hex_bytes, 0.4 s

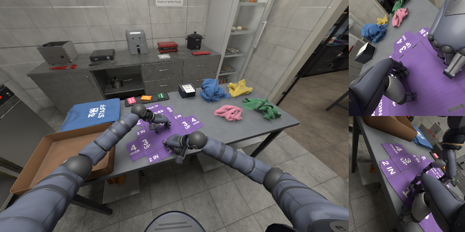R -13 582 327, -6 100 5, -82 -7 57, 29, tips 16 17 107, 16 78 108, 6 43 74, -10 40 66, -21 39 59. L -73 563 460, -1 100 1, -85 0 -53, 49, tips 16 -12 124, 20 -76 125, 4 -76 125, -12 -79 122, -28 -80 109. Base. Camera 1420, 0 69 72, 100 0 0

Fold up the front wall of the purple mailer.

7C487680F800800800B32800800800800800800800800800800800800800800800800800800800800800A5C8017F47F87F58137FE80080E7FF8008008008008008007FE8007FD
